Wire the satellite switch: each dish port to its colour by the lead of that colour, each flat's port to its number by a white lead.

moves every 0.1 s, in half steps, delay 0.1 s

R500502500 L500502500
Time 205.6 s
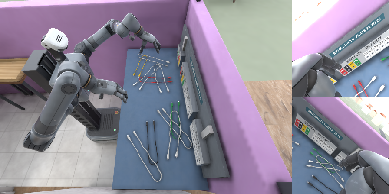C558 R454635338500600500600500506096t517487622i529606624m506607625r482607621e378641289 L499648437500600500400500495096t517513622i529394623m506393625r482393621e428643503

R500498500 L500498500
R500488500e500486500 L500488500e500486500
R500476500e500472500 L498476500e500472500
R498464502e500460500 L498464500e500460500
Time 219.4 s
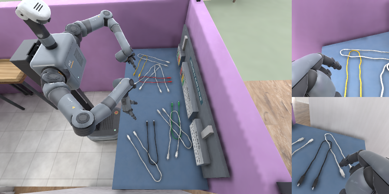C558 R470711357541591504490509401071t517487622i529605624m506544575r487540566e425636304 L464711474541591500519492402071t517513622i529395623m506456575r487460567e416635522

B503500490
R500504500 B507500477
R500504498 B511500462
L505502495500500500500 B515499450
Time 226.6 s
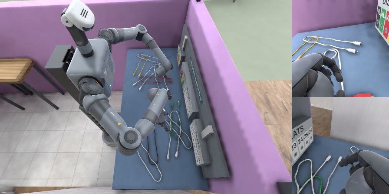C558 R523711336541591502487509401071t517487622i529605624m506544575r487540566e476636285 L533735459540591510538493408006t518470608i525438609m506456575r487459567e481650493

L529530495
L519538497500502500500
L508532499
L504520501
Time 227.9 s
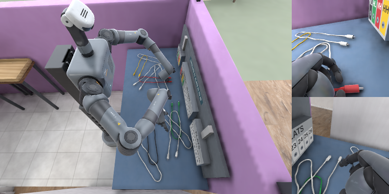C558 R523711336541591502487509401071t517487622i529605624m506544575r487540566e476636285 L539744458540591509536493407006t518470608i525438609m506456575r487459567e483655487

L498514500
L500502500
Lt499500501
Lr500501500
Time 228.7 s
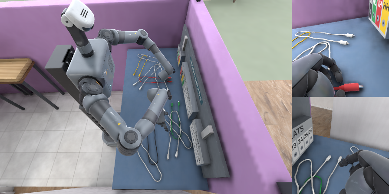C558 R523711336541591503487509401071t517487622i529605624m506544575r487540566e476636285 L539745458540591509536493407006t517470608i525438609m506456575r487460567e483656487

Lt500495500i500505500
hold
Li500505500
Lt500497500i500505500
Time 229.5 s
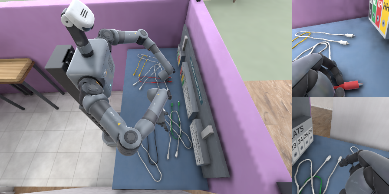C558 R523711336541591502487509401071t517487622i529605624m506544575r487540566e476636285 L539745458540591509536493407000t517466608i525445609m506456575r487460567e483656487

Lt501489495i499510494m500500497
Lt501494498i500506497m500500497r500500497
L498490500m500500497r500500497
L500472500m500500497r500500497
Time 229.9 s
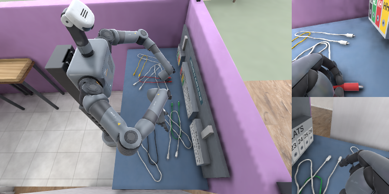C558 R523711336541591502487509401071t517487622i529605624m506544575r487540566e476636285 L539745458540591509536493407000t517464607i524447608m506456571r487460563e483656487

L500448512t502493497m500500497r500500497
L499426526498498498500
L501424547496494497500t502492497i500507496m500500497r500499497
L502436567494488499500t502491496i499509495m500500497
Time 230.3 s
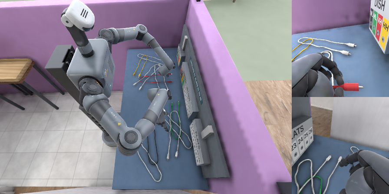C558 R523711336541591503487509401071t517487622i529605624m506544575r487540566e476636285 L539732462541591508537492407000t517464607i524447609m506456567r487460560e481649492

L503452584494486499500t502489495i499510494m500500497r500499498
L506468591492484497500t502493497i500507496m500499498
L509484595492484497500r500499499
L513496596492484497500r500499499
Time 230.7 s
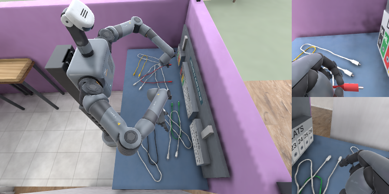C558 R523711336541591503487509401071t517487622i529605624m506544575r487540566e476636285 L540723480542591508546487412000t516464607i524447609m506455564r487459557e473640503

L519512593494484497500r500499499
L526526590495484495500
L530534567495488495500t502492497i499507496
L530538538498494498500t502491496i499509495
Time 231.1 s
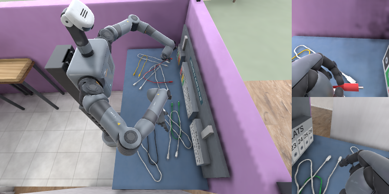C558 R523711336541591503487509401071t517487622i529605624m506544575r487540566e476636285 L544726500543590509556481419000t516464607i524447609m506455564r486457556e468639507

L522528514500498500500t503489495i499510494
L509514504t503488494i499512492
Lt503489495i499510494
Lt502493497i499507496m500500499
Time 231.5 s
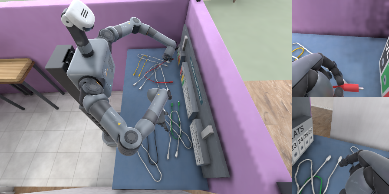C558 R523711336541591502487509401071t517487622i529605624m506544575r487540566e476636285 L548730503543590509557481420000t516463607i524448609m506455564r486457556e470642505

hold
hold
hold
L525496488500512500500
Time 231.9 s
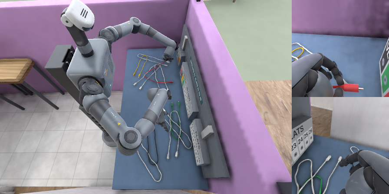C558 R523711336541591502487509401071t517487622i529605624m506544575r487540566e476636285 L548730503543590509557481420000t516464607i524447609m506455563r486457556e470642505

L545492478500522500500
L542494481500516500500
L523500494500506500500
L511502498
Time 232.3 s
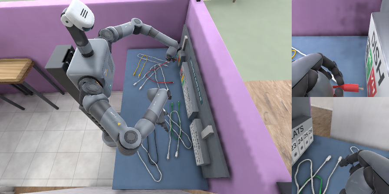C558 R523711336541591502487509401071t517487622i529605624m506544575r487540566e476636285 L555729499544590505549481415000t516464607i524447609m506455563r486457556e473643502

hold
hold
hold
hold
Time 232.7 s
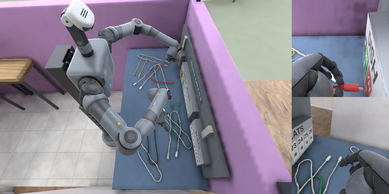C558 R523711336541591502487509401071t517487622i529605624m506544575r487540566e476636285 L556729499544590504548481415000t516464607i524447609m506455563r486457556e474643502

L502500500
L506498501
L508498499
L510500500
L510502500
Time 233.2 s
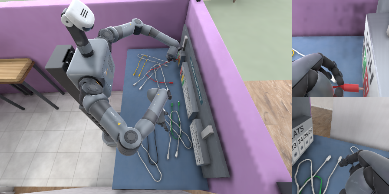C558 R523711336541591502487509401071t517487622i529605624m506544575r487540566e476636285 L557728499544590504548480415000t516464607i524447609m506455563r486457556e474643501

L512502500
L514500501500502498500t503491496i499509495
L516500503t503490496i499510494
Lt504489495i499512493
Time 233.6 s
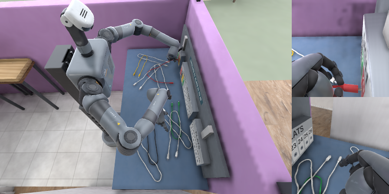C558 R523710336541591503487509401071t517487622i529605624m506544575r487540566e476636285 L558729500544590504548481415000t515463607i524447609m506455563r486457556e475644500

R502504498 L513502496t504487494i499513492
Lt505486493i499514490
Li499515490
hold
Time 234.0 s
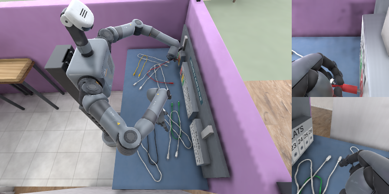C558 R523710336541591503487509401071t517487622i529605624m506544575r487540566e476636285 L559729501544590505548481414000t514461607i524447609m506455563r486457556e475644500

L514500492
L518502491
L520502490
L523500488
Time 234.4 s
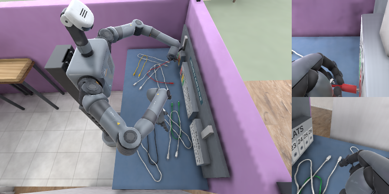C558 R522710336541591502487508401071t517487622i529605624m506544575r487540566e476636285 L559729500544590505548481415000t513461606i525446610m506455563r486457556e476644500

L525500488
L528500489
L530498489
L533498488
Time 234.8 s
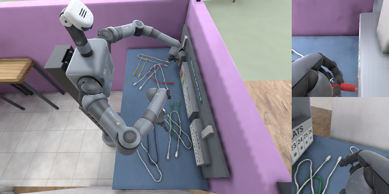C558 R522710336541591502487509401071t517487622i529605624m506544575r487540566e476636285 L560729500544590505549481415000t513459605i525445610m506455563r486457556e477645498

L534500484
R507506497 L525502484
L514504488
L503504494
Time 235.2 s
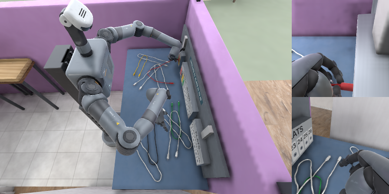C558 R522710336541591503487509401071t517487622i529605624m506544575r487540566e476636285 L561728499544590505549481415000t513458605i525444610m506455563r486457556e478645497

L495504495
L489506496
R502502500 L488504498
L490504498
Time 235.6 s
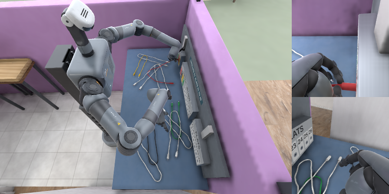C558 R523711336541591502487508401071t517487622i529605624m506544575r487540566e476636284 L561729499545589504548480414000t514459606i525445610m506455563r486457556e476644499

R500502502 L492504499i498518488
L492504499500500502500
hold
Lt505487493m500500501
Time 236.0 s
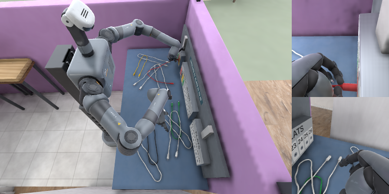C558 R523711336541591502487508401071t517487622i529605624m506544575r487540566e476636285 L560729499544590504548480414000t514461606i524446611m506455563r486457556e476644500

L494504497500500500500t504491495i499511491m500501503r500501502
L496502497t503501499i500500496m500502507r500501505
L496500497t503507501i501492498m500500508r500500507
L494494497t503508501i501491499m500499507r500500507
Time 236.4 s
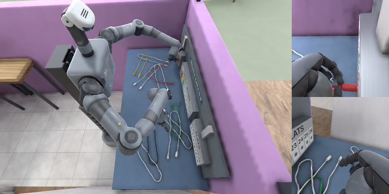C558 R523711336541591502487509401071t517487622i529605624m506544575r487540566e476636285 L560729500544590504548480415000t515462606i525446610m506456566r487458558e476644500

L484478497t502507501i501492500m500500505r500501505
R498502498 L471464491500502500500t500503501i500497501r500502503
L456464463502506500500r500501502
L446474431504508503500i500501500m500500501
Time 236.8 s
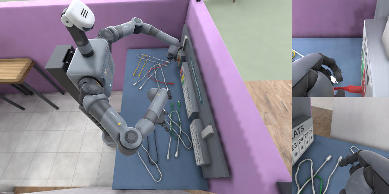C558 R523711336541591503487509401071t517487622i529605624m506544575r487540566e477636285 L557724499544590504548480414007t518470607i525437609m506456574r487459566e473641503

L448490409506510503500i500501500
L459502401506512503500
L468512396506514503500
L473518395508514503500
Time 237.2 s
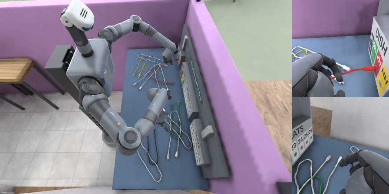C558 R523711336541591502487509401071t517487622i529605624m506544575r487540566e476636285 L546721481543590504541484410006t517470608i525438609m506456575r487460567e473639504

L475524396508514503500
L479528396506514503500
L480536401506512503500
L483544407506512501500
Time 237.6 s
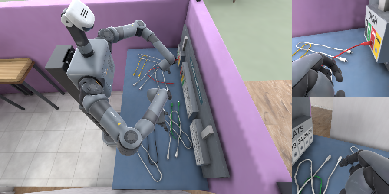C558 R523711336541591502487508401071t517487622i529605624m506544575r487540566e476636285 L540725459542591504531489406006t517470608i525438609m506456575r487460567e481644495

L488546431504510501500
L493542460
L495526483500502500500
L497510495
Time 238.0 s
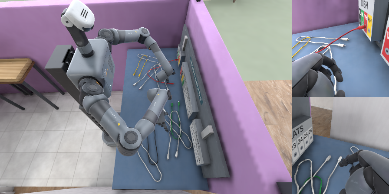C558 R523711336541591503487509401071t517487622i529605624m506544575r487540566e476636285 L538734443541591504525493404006t517470608i525438609m506456575r487460567e486652484

hold
hold
R500502500 L517516497500504500500
L530530493500510500500
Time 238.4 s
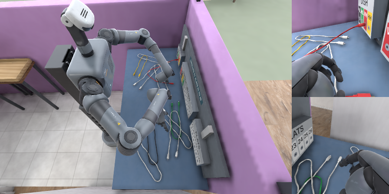C558 R523711336541591502487509401071t517487622i529605624m506544575r487540566e476636285 L537735443542591504525493403006t517470608i525438609m506456575r487460567e486652483

L528544491500510500500
L520548493500506500500
L509538498500504500500
L502524500
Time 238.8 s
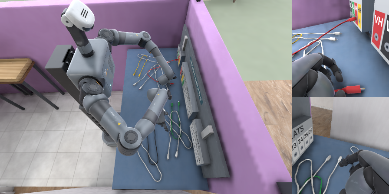C558 R523711336541591502487509401071t517487622i529605624m506544575r487540566e476636285 L543743441541591502519493402006t517470608i525438609m506456575r487460567e488656478

L500512500
hold
hold
hold
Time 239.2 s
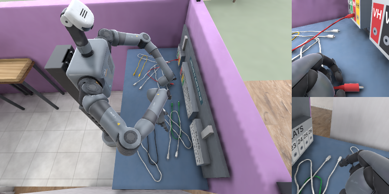C558 R523711336541591503487509401071t517487622i529605624m506544575r487540566e476636285 L543745441542591501518493402006t518470607i525438609m506456575r487460567e487657477

Lt500496500i500505500
hold
Li500505500
Li499505500
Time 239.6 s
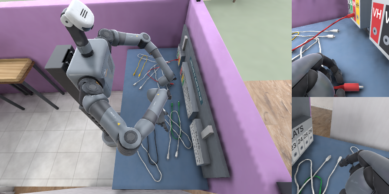C558 R523711336541591503487509401071t517487622i529605624m506544575r487540566e476636285 L543745441541591501518493402002t518467607i525441609m506456575r487460567e487657478

Lt499498501i499505500
Lt499497501i499505500
Lt500498499i500503498
Lt500491496i499509494m500500497r500500497
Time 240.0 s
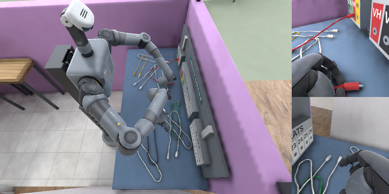C558 R523711336541591503487509401071t517487622i529605624m506544575r487540566e476636285 L543745441541591501518493402000t518466608i525446610m506456575r487460567e488657478

Lt502486493i499514490
Lt502485493i499515490m500500497r500500497
L500496500m500500497r500500497
L500478500m500500497
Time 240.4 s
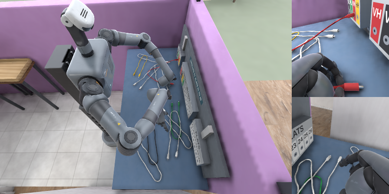C558 R523711336541591502487509401071t517487622i529605624m506544575r487540566e476636285 L543746441541591501518493402000t518465606i524448609m506456572r487459564e487657478

L501448506500498500500t502487495i499512492m500500497r500500497
L497420514498494500500t502492497i499508495m500500497r500500497
L495412528494484499500t502493498i499507496m500500497
L497420548490472498500t503491497i499509495m500500497r500499497
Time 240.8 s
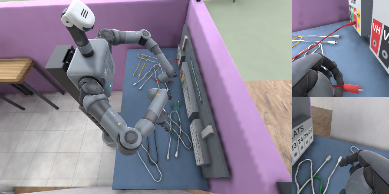C558 R523711336541591503487509401071t517487622i529605624m506544575r487540566e476636285 L543735442542591501520492402000t516464607i524448609m506456568r487459560e487651482

L506450564488462500500t503489495i499511493m500500497
L521492573486456497500t503487494i499512492r500499498
L529526560488462498500t504486493i499514491m500499498r500499498
L532538536494478499500t504485493i499515490r500499499
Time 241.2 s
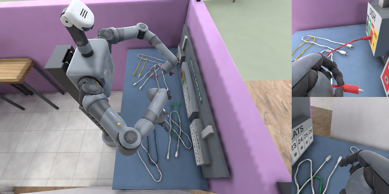C558 R523711336541591503487509401071t517487622i529605624m506544575r487540566e476636285 L545724455542591504544484412000t515464607i524448609m506456565r487458557e484646490

L524530513
L510516502
Lt505486493i499513491
Lt504491496i499509494
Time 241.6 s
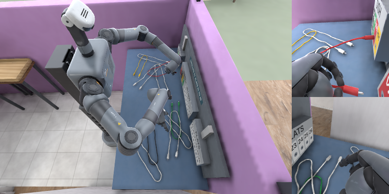C558 R523711336541591502487509401071t517487622i529605624m506544575r487540566e476636285 L550730460542591506552481417000t514464607i524449609m506455563r486457556e484649489

L500502502t504493497i500507495
hold
L511500498500496500500
L527496497500488502500
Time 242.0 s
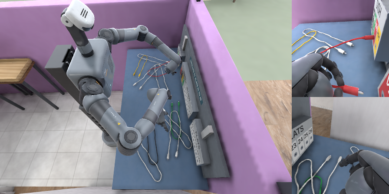C558 R523711336541591502487509401071t517487622i529605624m506544575r487540566e476636285 L550730460542591506552481417000t514464607i524449609m506455563r486457556e484649489

L533496496500486502500
L525500498
L514500499
hold
